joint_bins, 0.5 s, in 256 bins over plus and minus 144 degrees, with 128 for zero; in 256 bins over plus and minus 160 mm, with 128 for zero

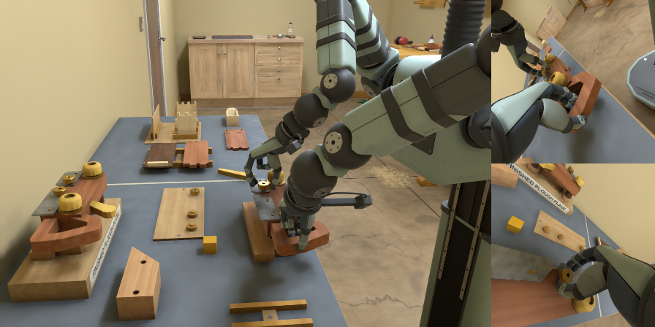R joints 142 -10 47 121 60 -10 64, 431 -83 966, 0 0 -100, 75 -66 0, 35, tips 13 16 105, 20 63 105, 5 63 105, -9 33 55. L joints 131 34 29 114 9 -30 -101, 420 118 936, 0 0 -100, 9 100 0, 18, tips 13 -24 104, 21 -57 105, 5 -53 106, -8 -36 47. Torso joints 726. Base. Camera 675 746 1357, -22 -90 -37, -97 24 0

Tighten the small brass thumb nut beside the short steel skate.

128 150 121 138 105 150 69 111 128 128 128 128 128 128 128 128 128 128 128 128 128 128 128 128 128 128 128 10 128 128 128 128 128 128 128 128 128 128 128 128 128 128 128 128
